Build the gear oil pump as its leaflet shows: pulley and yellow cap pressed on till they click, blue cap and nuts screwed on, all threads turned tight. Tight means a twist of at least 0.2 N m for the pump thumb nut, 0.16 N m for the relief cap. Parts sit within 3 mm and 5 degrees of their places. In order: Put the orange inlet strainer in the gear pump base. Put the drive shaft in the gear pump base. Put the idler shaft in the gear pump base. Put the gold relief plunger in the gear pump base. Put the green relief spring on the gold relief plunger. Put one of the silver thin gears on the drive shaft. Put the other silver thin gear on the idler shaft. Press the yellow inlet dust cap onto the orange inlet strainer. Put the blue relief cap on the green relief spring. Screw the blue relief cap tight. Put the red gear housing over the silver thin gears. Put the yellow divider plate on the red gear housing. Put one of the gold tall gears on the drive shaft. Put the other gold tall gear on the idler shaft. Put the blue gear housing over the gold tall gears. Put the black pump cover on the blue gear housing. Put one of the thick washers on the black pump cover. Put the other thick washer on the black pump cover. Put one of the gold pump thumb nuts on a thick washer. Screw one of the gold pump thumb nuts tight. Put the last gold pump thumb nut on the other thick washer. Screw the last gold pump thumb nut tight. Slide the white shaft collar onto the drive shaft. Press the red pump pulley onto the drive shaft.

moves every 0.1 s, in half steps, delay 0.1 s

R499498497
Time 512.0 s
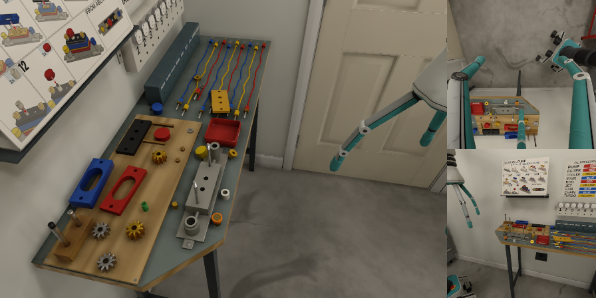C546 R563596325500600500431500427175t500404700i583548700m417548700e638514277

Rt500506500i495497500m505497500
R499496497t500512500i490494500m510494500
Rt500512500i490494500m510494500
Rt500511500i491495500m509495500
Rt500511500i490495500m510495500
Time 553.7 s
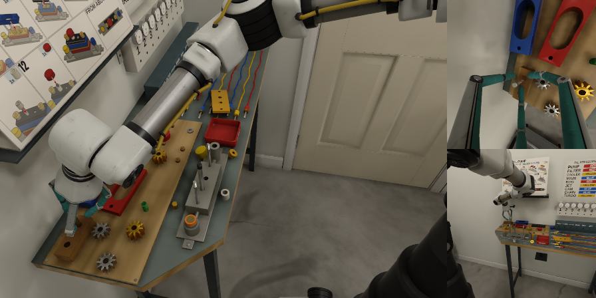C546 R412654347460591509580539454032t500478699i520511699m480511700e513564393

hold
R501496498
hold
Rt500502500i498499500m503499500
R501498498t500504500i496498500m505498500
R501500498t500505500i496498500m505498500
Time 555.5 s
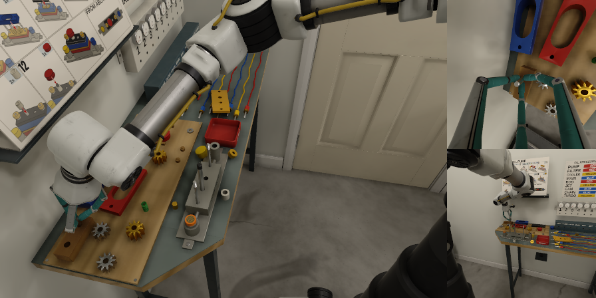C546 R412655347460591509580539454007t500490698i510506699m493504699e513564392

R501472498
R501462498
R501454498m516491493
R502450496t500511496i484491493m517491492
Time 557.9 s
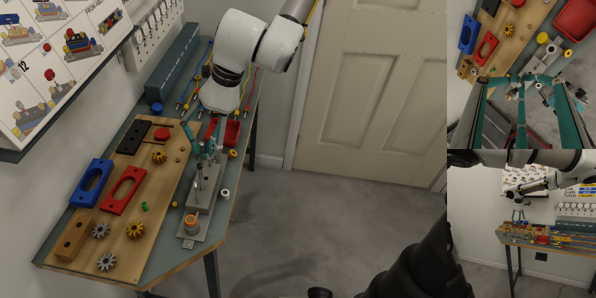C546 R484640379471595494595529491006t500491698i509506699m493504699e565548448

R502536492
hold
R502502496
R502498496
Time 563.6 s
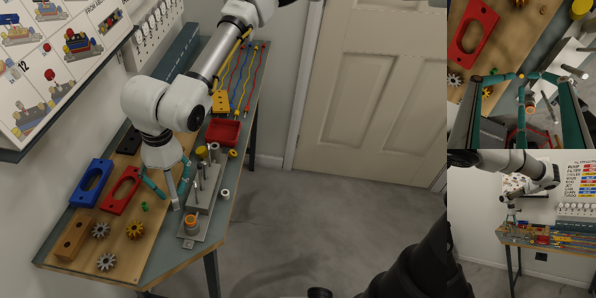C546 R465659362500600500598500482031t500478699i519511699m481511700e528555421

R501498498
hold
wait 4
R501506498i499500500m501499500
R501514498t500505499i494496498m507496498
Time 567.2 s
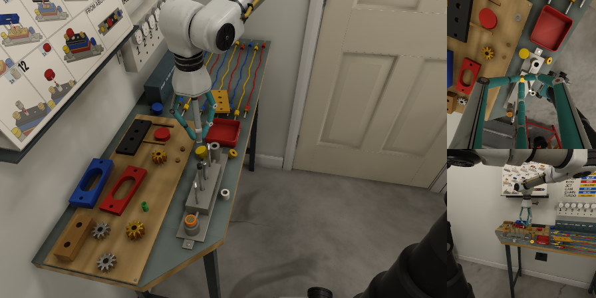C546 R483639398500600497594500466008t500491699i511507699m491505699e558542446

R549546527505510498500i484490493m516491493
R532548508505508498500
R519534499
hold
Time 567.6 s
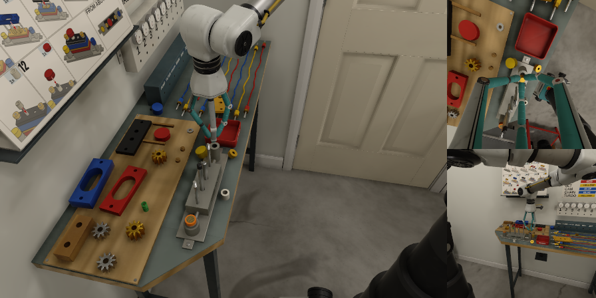C546 R489647402501600500592499461008t500491699i511506699m492505699e563545447

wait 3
R501498498
hold
hold
R499500497499500502500
R499504497500500504500
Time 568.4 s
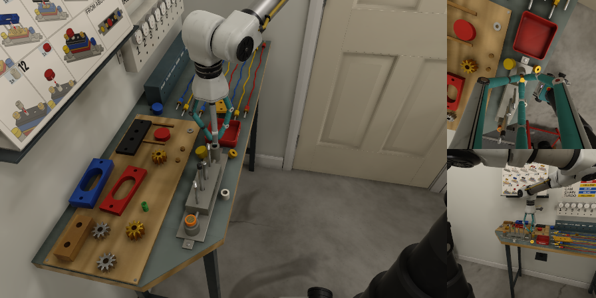C546 R490648402501600500592500461008t500491699i511506699m492505699e563545447

R499508497
R500510496t500510497i483491493
R500510496
R499508497
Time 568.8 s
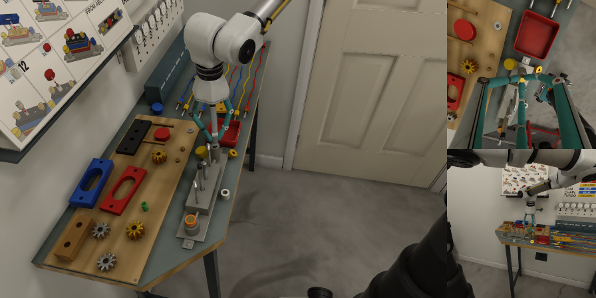C546 R489650402499600500592501461008t500490699i511507699m492505699e563546447

R501508498
R501508498
R501512498
hold
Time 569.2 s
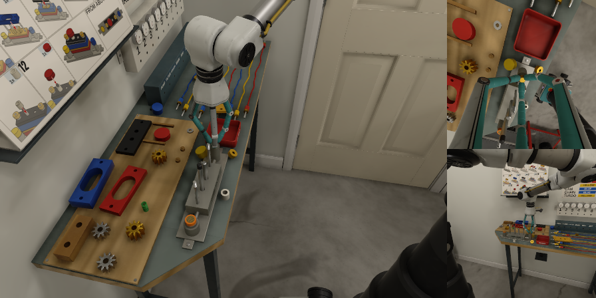C546 R489651402499600500592501461008t500490699i511507699m491505699e563547447

hold
hold
Rt500507498i489494496m510495496
R502496496t500502499i497499499m502499499
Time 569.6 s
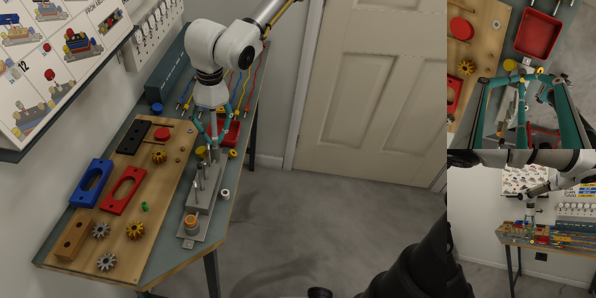C546 R489652402499600500592501461008t500490699i511507699m491505699e563547447

Rt500499500i501500500m499500500
Rt500498500i501501500m499501500
Rt500498500i502501500m499501500
R501494498t500498500i502501500m498501500
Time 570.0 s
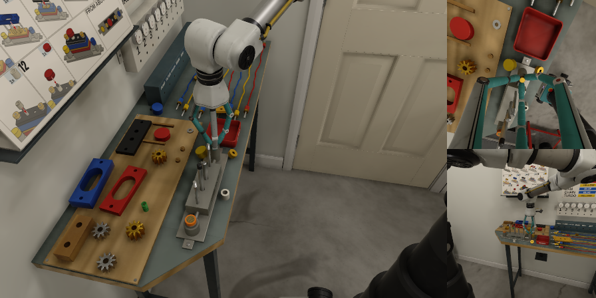C546 R489652402499600500592501461013t500488699i512508700m490506700e563547447

R497480501497498501500t500494500i505503500m495503500
R492462502497496501500t500494500i503501500m495503500
R479446500495496502500m496502500
R465440492495496502500
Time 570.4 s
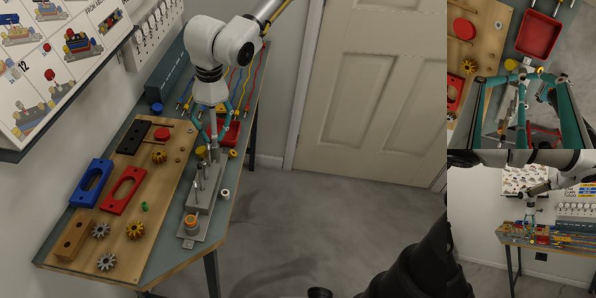C546 R488650402498600499592501462022t500483699i516510700m486509700e564546447

R445450472
R428466445498498499500
R416486420499500497500e401498453
R411500404501502498500
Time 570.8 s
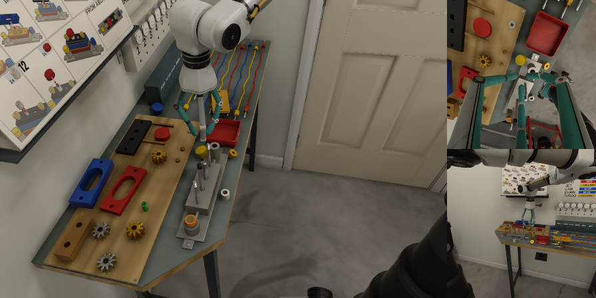C546 R478641397498600496593500463024t500482699i516510700m484510700e553544443

R414514398503504499500
R418524396504504500500
R420532397
R420536397504502500500
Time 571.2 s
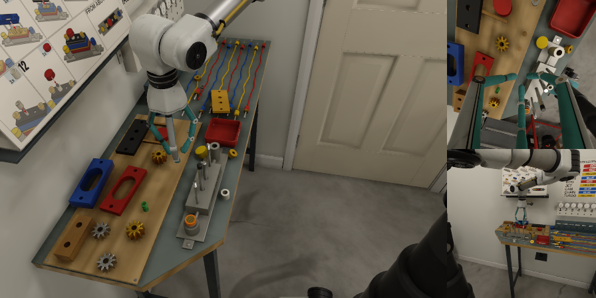C546 R463644380500600498592500461024t500482699i516510700m484510700e535547430

R422540405
R431540414e428528411
R447540435502500501500
R465534456
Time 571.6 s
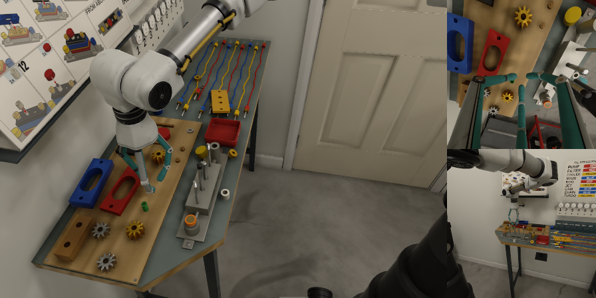C546 R450651364500600499592499461024t500482699i516510700m484510700e521552414

R483524477
hold
hold
hold
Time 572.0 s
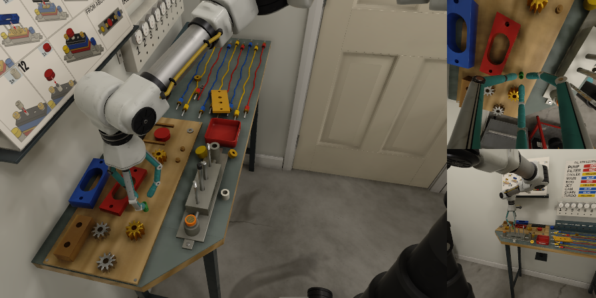C546 R447655360500600500592500461024t500482699i516510700m484510700e519554410

hold
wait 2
R502506496
R502514496
R502522496
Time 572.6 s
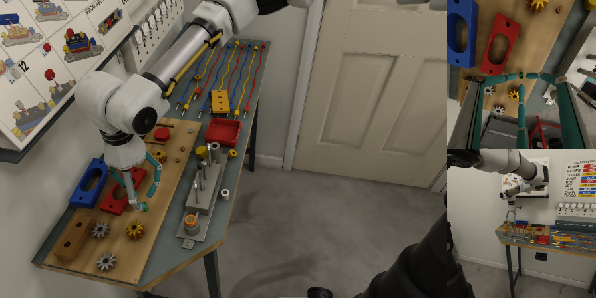C546 R447656360500600500592500461024t500482699i516510700m484510700e519555410

R502524496
R501520498
R501514498
hold
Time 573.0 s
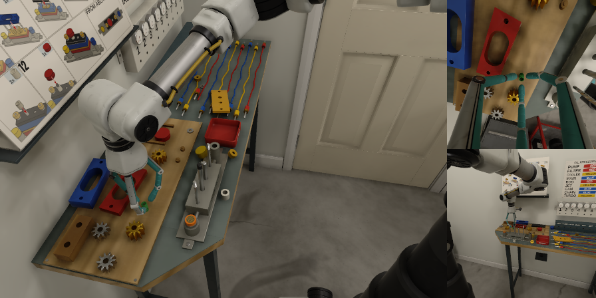C546 R447660360500600500592500461024t500482699i516510700m484510700e519557409

hold
hold
Rt500502500i498499500m503498500
R503500499t500504500i496497500m505497500
Rt500504500i496497500
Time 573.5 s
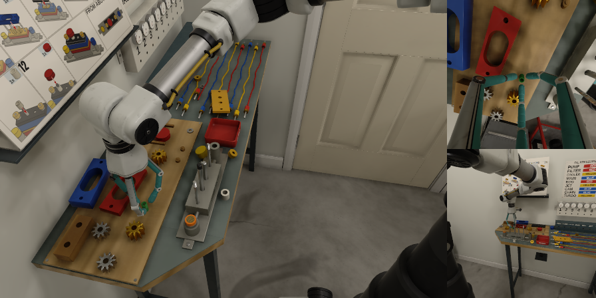C546 R447661360500600500592500461020t500484699i515509700m486508700e519557409

Rt500504500i496497500m505497500
Rt500504500i496498500m505497500
Rt500504500i496498500
Rt500501500i499500500m501500500
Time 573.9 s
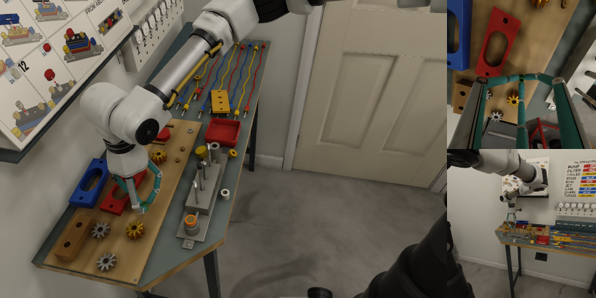C546 R447661360500600500592500461011t500488699i511506700m491506700e519557409

R502494496t500504498i494497497m507496497
R507478504t500508497i488493495m513493495
R517460514t500512495i484491493m517490492
R537440536t500511496
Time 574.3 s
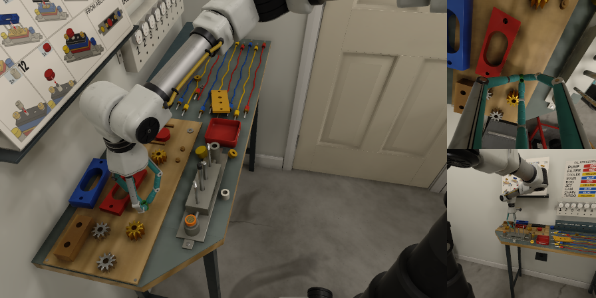C546 R448658361500600500592500461008t500489699i510505699m492505700e520556411

R560428558m515491493e549456577
R578426579e571450596
R589428592
R594438599498500499500
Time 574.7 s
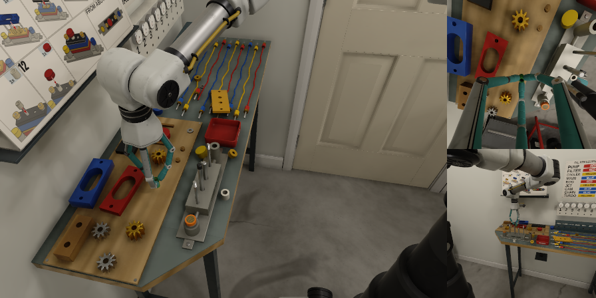C546 R459647373499600500592501461008t500489698i510505699m492505699e531548426

R595446602
R597458603
R600472600499500497500
R598494588e611488560
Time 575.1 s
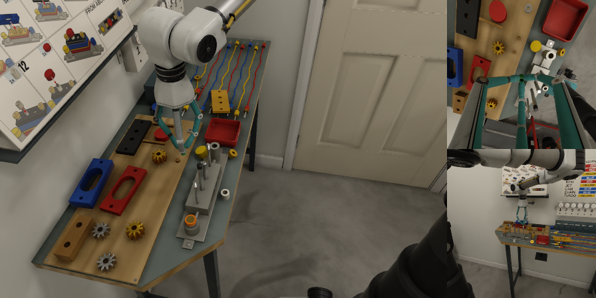C546 R475639392499600499592501461008t500489698i510505699m492505699e550544441

R590516569501500498500e596496546
R571534541e565506527
R550542521504500497500e540512515
R528532504e513508505
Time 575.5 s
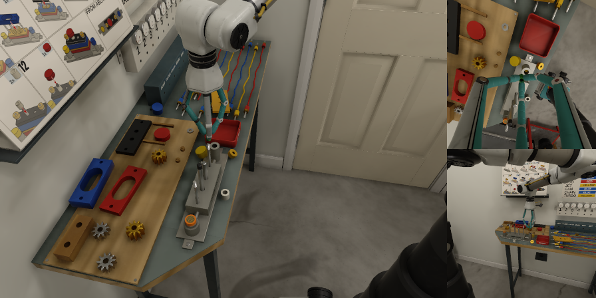C546 R488644401500600499592500461008t500489698i510505699m492505699e563544447

Re505504503
R504502497
hold
hold
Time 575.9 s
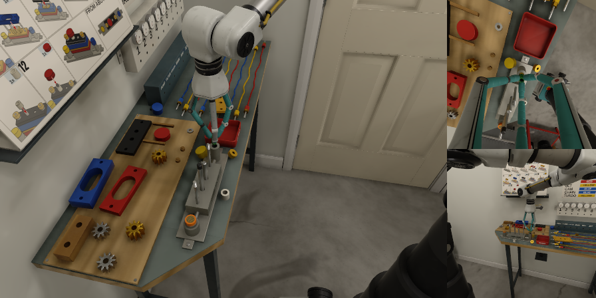C546 R490646402500600500592500461008t500489698i510505699m492505699e563544448

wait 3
R502500496
R500504496501500503500
R500508496
R502510496
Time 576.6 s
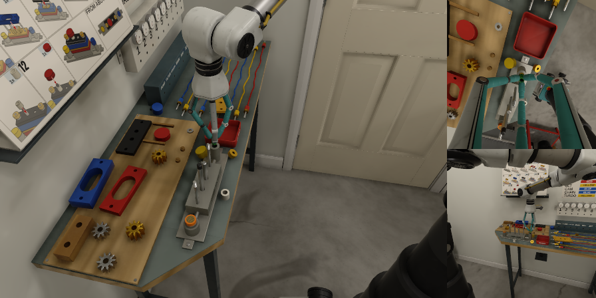C546 R489647402500600500592500461008t500489698i510505699m492505699e563545448

R502510496
R502510496
R502510496
R501510498
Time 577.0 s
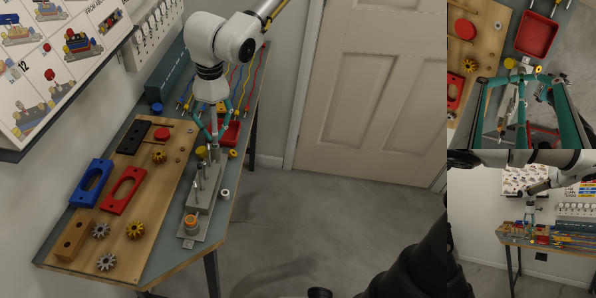C546 R489649401499600500592501461008t500489698i510505699m492505699e563545447

R501510498
R501510498502500501500
R502510496
R502510496
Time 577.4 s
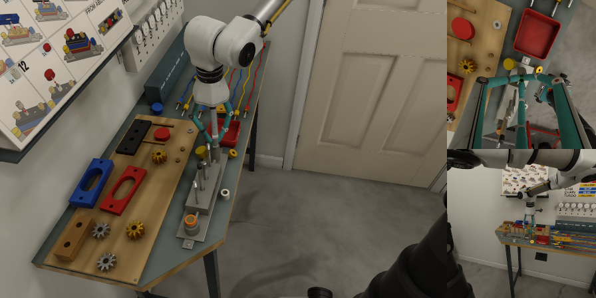C546 R489651402499600501592501461008t500489698i510505699m492505699e563547447

hold
R501502498
hold
hold
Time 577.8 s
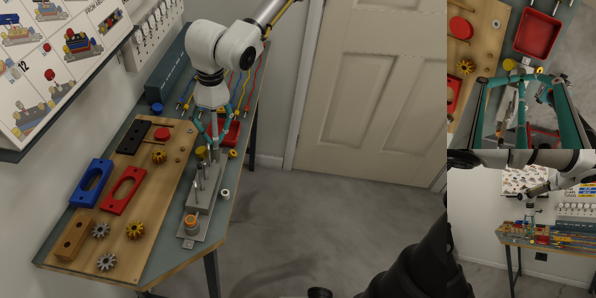C546 R489652401499600501592501461008t500489698i510505699m492505699e563547447

Rt500505499i492496497m508495497
R501496498t500499500i500500501m500500501
Ri501500500m499500500
R502494496t500499500i501501500m498501500
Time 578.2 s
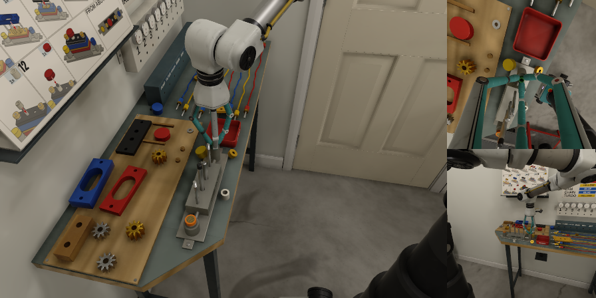C546 R489652402499600501592501461011t500487699i511506700m491506700e563547447

R499480497500498500500t500498499i501501499m498501499
R494460499497494501500t500497500i502501500m498501500
R480436496494490503500t500491500i507504500m491505500
R466426488493486505500t500486501i512507500m487507500
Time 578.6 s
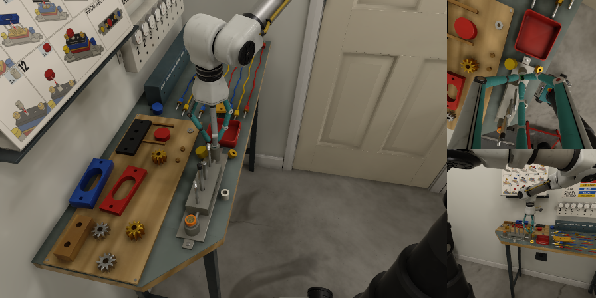C546 R488647402498600499593501463018t500483699i514508699m487508700e563545448

R446430466495486504500t500487501i512507500m487507500
R430446441496488503500
R418468417499492502500m496502500e409494457
R415488401501494503500i501501500e401498448
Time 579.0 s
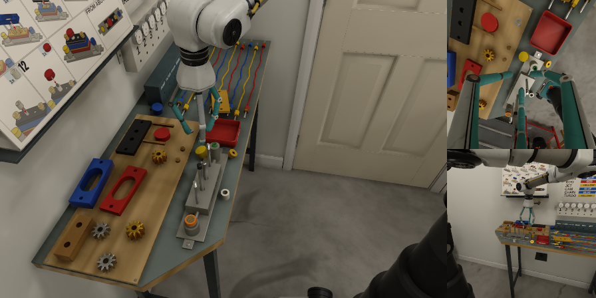C546 R477637394496600496595502470046t500471700i526514700m475514700e555542444

R419504390503496504500
R424514385
R426520385505498503500
R429526384
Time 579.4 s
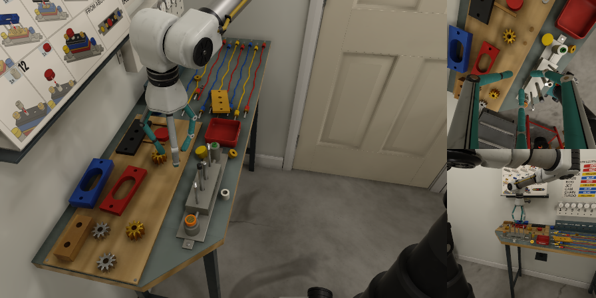C546 R463639375495600498596504472046t500471700i526515700m474515700e536544432

R430530382505498503500
R431530385e415526401
R431534385504498505500e421524395
R433536386504496505500
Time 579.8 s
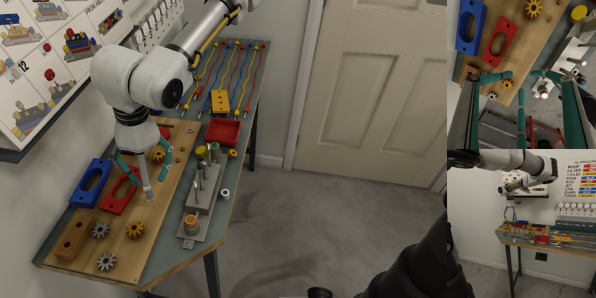C546 R452644358495600500596505473046t500471700i526515700m474515700e524548419

R430538386
R431538389504496502500
R431538396502496501500
R435538405500494500500
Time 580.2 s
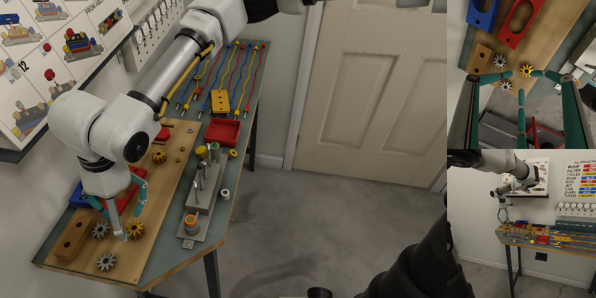C546 R439652337494600502597506476046t500471700i526515700m474515700e510554393

R449536427
R464530449
R480520473500498500500
hold
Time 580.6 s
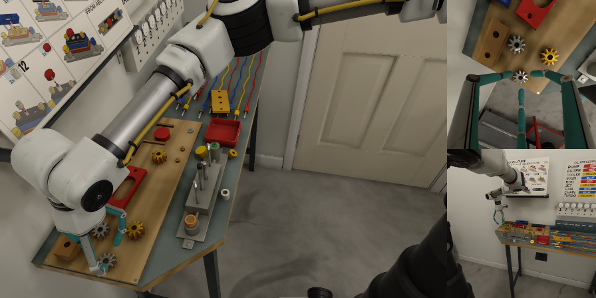C546 R431658326495600502597505478046t500471700i526515700m474515700e507559377

hold
R504500497499500502500
hold
hold
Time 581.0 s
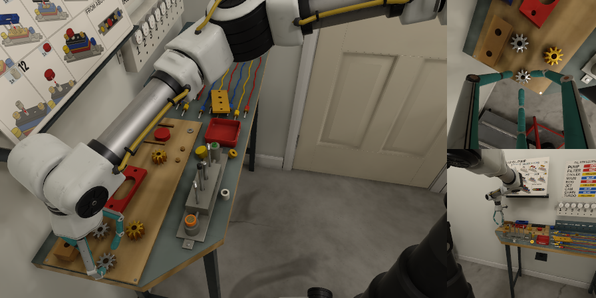C546 R431658326495600501597505478046t500471700i526515700m474515700e507559377

hold
R501496498
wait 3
R501508498
R501518498
R501526498
